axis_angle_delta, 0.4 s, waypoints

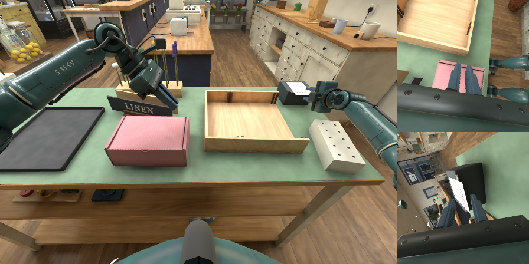R 755 -465 89, 92 -1 -39, -39 2 -92, 32. L 532 74 185, -2 -62 -79, -100 2 1, 12. Base. Head 0 42. Camera 113 0 456, 74 0 -67, 0 -100 0

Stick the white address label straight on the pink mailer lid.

right position: 1.7 -0.1 -0.6; rotation: -0.28 -0.10 -0.96 0.2
left position: 0.0 0.0 0.0
base: 0.0 0.0 0.0
head: 0.1 0.0
